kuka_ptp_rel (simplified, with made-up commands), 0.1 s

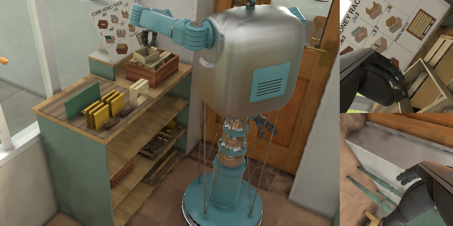R joints 31 13 -122 45 -110 76 -68, 60 -292 609, -85 -6 -52, 23 -93 -27, 96, tips 15 -12 123, 21 106 124, 4 106 125. L joints 97 30 -111 87 48 -76 92, 599 229 1013, 3 18 -98, -91 -41 -11, 16, tips 15 -31 124, 24 -62 125, 6 -62 125. Torso joints 386. Base. Camera -1067 863 1822, 74 -35 -58, -41 -91 3

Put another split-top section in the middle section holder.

L: PTP_REL {A1 0.21, A2 -0.02, A3 -1.07, A4 1.44, A5 -2.69, A6 0.64, A7 -1.18}
L: GRIP(16.0)
